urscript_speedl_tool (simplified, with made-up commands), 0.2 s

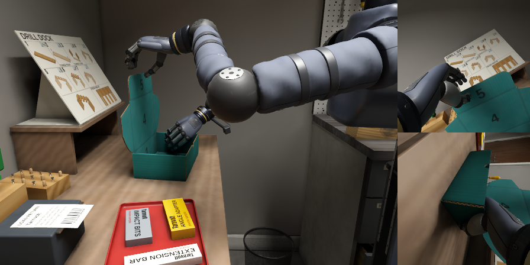R -93 333 1004, -70 69 19, -26 0 -97, 5, tips 12 36 124, 21 56 125, 4 58 124, -13 58 122, -28 59 109. L -169 49 871, -53 80 29, 80 58 -13, 30, tips 15 -25 124, 21 -70 125, 4 -71 125, -13 -70 121, -27 -72 110. Base. Camera 339, 0 27 96, 100 0 0

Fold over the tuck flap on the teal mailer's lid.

right: speedl(in_tool([0.000, 0.000, 0.000, 0.00, 0.00, 0.00]), a=5)
right: rq_move(255)
right: set_thumb([0.000, 0.000, 0.000])
right: set_index([0.000, 0.000, 0.000])
right: set_middle([0.000, 0.000, 0.000])
right: set_ring([0.000, 0.000, 0.000])
right: set_little([0.000, 0.000, 0.000])
left: speedl(in_tool([-0.019, 0.025, 0.064, 0.04, 0.01, -0.04]), a=5)
left: rq_move(192)
left: set_thumb([-0.004, 0.029, 0.013])
left: set_index([0.000, 0.001, 0.005])
left: set_middle([0.000, 0.016, 0.004])
left: set_ring([0.000, 0.011, 0.000])
left: set_little([0.000, 0.006, 0.000])
set_base([0.000, 0.000, 0.00])
